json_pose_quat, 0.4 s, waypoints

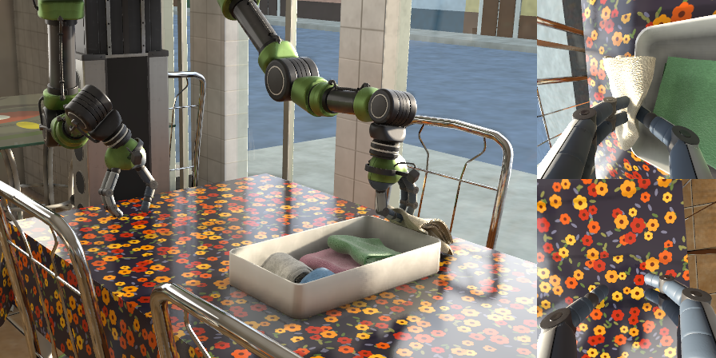R 371 -198 878, 17 0 -98, 0 -100 0, 48, tips 0 -33 145, 12 32 146, -12 32 147. L 722 276 886, 1 50 -87, 0 -87 -50, 3, tips 0 17 144, 12 -4 146, -12 -3 146. Base. Camera 1882 -880 1391, -79 55 -26, 57 82 2
{"right": {"position": [0.371, -0.198, 0.878], "rotation": [0.001, 0.996, 0.000, 0.087], "gripper": 0.048, "thumb": [0.000, -0.033, 0.145], "index": [0.012, 0.032, 0.146], "middle": [-0.012, 0.032, 0.147]}, "left": {"position": [0.722, 0.276, 0.886], "rotation": [0.256, -0.967, 0.001, -0.003], "gripper": 0.003, "thumb": [0.000, 0.017, 0.144], "index": [0.012, -0.004, 0.146], "middle": [-0.012, -0.003, 0.146]}, "base": [0.000, 0.000, 0.000]}

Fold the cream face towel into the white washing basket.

{"left": {"position": [0.723, 0.268, 0.886], "rotation": [0.259, -0.966, 0.000, -0.003], "gripper": 0.000, "thumb": [0.000, -0.008, 0.131], "index": [0.012, 0.016, 0.135], "middle": [-0.012, 0.016, 0.134]}}
